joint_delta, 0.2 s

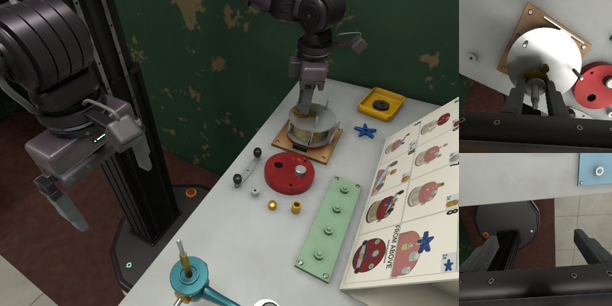R joints -49 -8 9 133 -14 -83 2, 209 -243 177, 0 0 -100, 0 -100 0, 110. L joints -20 3 -5 104 -11 -83 41, 338 194 97, 0 0 -100, 42 -91 0, 29. Torso joints 916. Base. Camera 485 -369 489, -39 60 -70, 86 51 -3

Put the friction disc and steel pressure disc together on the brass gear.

L502500501494500503499515
